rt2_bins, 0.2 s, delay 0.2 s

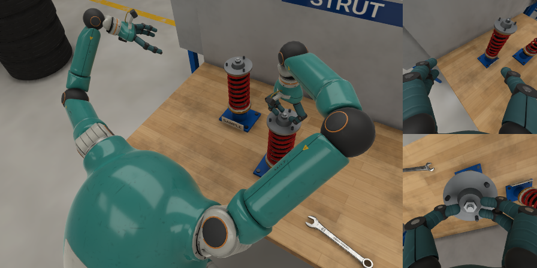R 510 -134 315, -1 0 -100, 18 98 0, 31, tips 0 -25 129, 12 25 130, -12 23 131. L 525 443 383, 65 -45 -61, -58 -82 0, 118, tips 0 68 145, 12 -67 146, -12 -67 147. Base. Camera -118 -428 1076, 43 47 -77, 63 -76 -12

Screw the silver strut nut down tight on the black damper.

0 128 128 128 128 128 133 193 128 128 128 128 128 128 128 128 128 128 128 128 128 128 128 17 128 128 128 128 128 128 128 128 128 128 128 128
